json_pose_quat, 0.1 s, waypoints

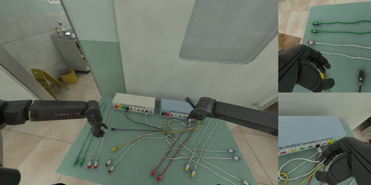R 433 -311 173, 1 30 -95, 49 -83 -26, 19, tips 12 23 104, 20 55 105, 5 55 105, -9 34 55, -18 33 50. L 368 214 127, 24 -41 -88, 69 -56 45, 19, tips 13 -23 104, 20 -55 105, 5 -55 105, -8 -34 55, -18 -33 50. Base. Camera 135 0 694, 70 0 -71, 1 -100 0
{"right": {"position": [0.433, -0.311, 0.173], "rotation": [0.148, -0.957, -0.248, -0.042], "gripper": 0.019, "thumb": [0.012, 0.023, 0.104], "index": [0.020, 0.055, 0.105], "middle": [0.005, 0.055, 0.105], "ring": [-0.009, 0.034, 0.055], "little": [-0.018, 0.033, 0.050]}, "left": {"position": [0.368, 0.214, 0.127], "rotation": [0.243, 0.884, 0.399, 0.029], "gripper": 0.019, "thumb": [0.013, -0.023, 0.104], "index": [0.020, -0.055, 0.105], "middle": [0.005, -0.055, 0.105], "ring": [-0.008, -0.034, 0.055], "little": [-0.018, -0.033, 0.050]}, "base": [0.000, 0.000, 0.000]}

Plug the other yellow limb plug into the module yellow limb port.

{"right": {"position": [0.432, -0.311, 0.173], "rotation": [0.146, -0.958, -0.243, -0.042], "gripper": 0.020, "index": [0.020, 0.056, 0.105], "middle": [0.005, 0.056, 0.105], "little": [-0.018, 0.033, 0.049]}, "left": {"position": [0.353, 0.194, 0.118], "rotation": [0.199, 0.825, 0.529, 0.019], "gripper": 0.020, "thumb": [0.012, -0.023, 0.104], "middle": [0.005, -0.057, 0.105]}}
